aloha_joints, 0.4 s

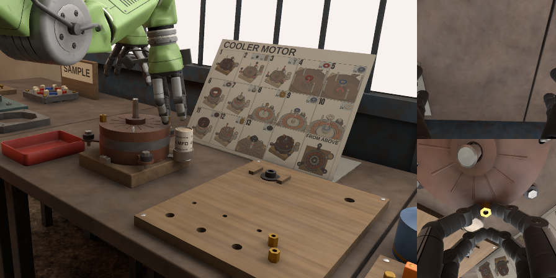R joints -35 -19 64 64 39 -134 26, 440 1 100, 14 -10 -98, 57 82 0, 8, tips 18 -13 146, 18 11 146, -18 5 145, -18 -5 145. L joints 18 -14 71 52 125 141 36, 483 328 125, 0 0 -100, -31 95 0, 126, tips 19 86 139, 18 -86 139, -18 -86 139, -18 87 139. Torso joints 725. Base. Camera 40 -710 307, 54 78 -30, 83 -55 6
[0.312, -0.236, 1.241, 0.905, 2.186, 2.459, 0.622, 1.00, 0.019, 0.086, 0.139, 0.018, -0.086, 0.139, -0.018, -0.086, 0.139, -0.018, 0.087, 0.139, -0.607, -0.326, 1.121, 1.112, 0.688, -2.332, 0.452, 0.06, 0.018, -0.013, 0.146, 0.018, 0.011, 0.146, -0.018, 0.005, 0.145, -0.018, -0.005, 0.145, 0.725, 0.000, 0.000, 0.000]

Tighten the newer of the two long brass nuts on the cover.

[0.313, -0.238, 1.243, 0.906, 2.186, 2.460, 0.621, 1.00, 0.019, 0.087, 0.139, 0.018, -0.087, 0.139, -0.018, -0.085, 0.140, -0.018, 0.087, 0.139, -0.600, -0.325, 1.336, 0.789, 0.752, -2.401, 1.381, 0.00, 0.018, -0.001, 0.141, 0.018, -0.009, 0.137, -0.018, -0.012, 0.136, -0.018, 0.012, 0.136, 0.725, 0.000, 0.000, 0.000]
